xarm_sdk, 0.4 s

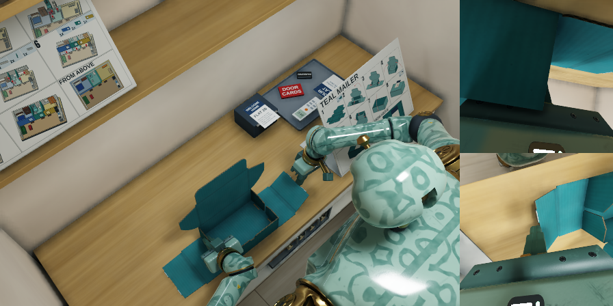R 396 -199 53, 9 25 -96, 3 97 25, 0. L 444 158 50, 83 -8 -56, 9 100 0, 2. Base. Camera -65 446 1365, 44 -35 -83, -67 -74 -5
right.set_servo_cartesian([395.6, -198.6, 53.1, 165.4, 4.5, 177.1])
right.set_gripper_position(0)
left.set_servo_cartesian([444.4, 158.4, 50.5, 179.7, 56.2, 174.4])
left.set_gripper_position(17)
base.move(0.0, 0.0, 0.0)

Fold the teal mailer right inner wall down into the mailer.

right.set_servo_cartesian([398.4, -160.3, 40.0, 144.2, 8.3, 177.2])
left.set_servo_cartesian([447.0, 157.3, 38.3, 179.9, 55.7, 174.1])
left.set_gripper_position(0)
base.move(0.0, 0.1, 0.0)
